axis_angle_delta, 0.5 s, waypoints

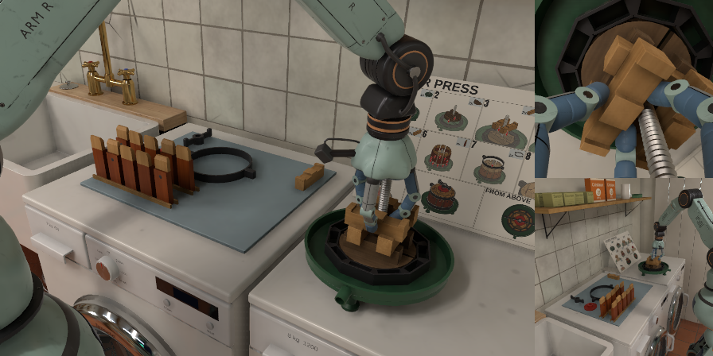R 456 -309 132, 8 0 -100, 100 2 8, 33, tips 0 -21 148, 22 15 148, -22 15 148. Base. Camera -161 -502 523, 74 49 -46, 55 -83 1

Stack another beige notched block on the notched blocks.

position: 0.0 0.0 1.3; rotation: 0.07 -0.99 -0.10 0.4; gripper: 6.1; thumb: 0.0 -1.5 -0.2; index: 1.1 0.4 -0.1; middle: -1.1 0.4 -0.1
base: 0.0 0.0 0.0
